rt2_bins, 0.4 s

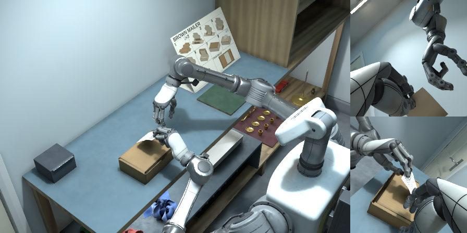R 712 -136 137, 0 1 -100, 6 100 1, 36, tips 14 25 134, 26 77 136, 7 77 135, -11 43 71. L 662 -21 151, 95 3 -31, -31 6 -95, 0, tips 18 -46 133, 25 -58 134, 7 -57 134, -11 -47 60. Base. Camera -194 887 1289, 49 -59 -64, -78 -63 -2

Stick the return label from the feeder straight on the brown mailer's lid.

0 129 139 128 128 128 128 166 128 128 128 128 128 128 128 128 128 128 128 128 135 128 115 129 127 133 255 128 128 128 128 128 128 128 128 128 128 128 128 128 128 128
